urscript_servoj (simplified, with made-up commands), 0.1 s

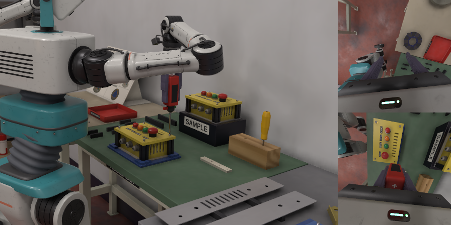R joints 107 65 -88 119 -75 102 -13, 372 -286 226, 0 0 -100, 93 -37 0, 42. L joints 110 71 -76 125 115 -112 -28, 316 299 279, 0 0 -100, 100 4 0, 84. Torso joints 397. Base. Camera -908 -1059 598, 82 50 -27, 53 -85 3
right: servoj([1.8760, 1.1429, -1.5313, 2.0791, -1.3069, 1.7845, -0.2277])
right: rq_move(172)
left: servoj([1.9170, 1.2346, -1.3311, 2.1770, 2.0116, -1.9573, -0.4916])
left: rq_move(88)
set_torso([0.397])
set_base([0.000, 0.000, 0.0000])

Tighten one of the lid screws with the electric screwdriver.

right: servoj([1.8622, 1.1456, -1.5372, 2.0855, -1.3232, 1.7727, -0.2275])
right: rq_move(192)
left: servoj([1.9162, 1.2313, -1.3323, 2.1746, 2.0102, -1.9570, -0.4912])
set_base([0.000, 0.000, -0.0001])
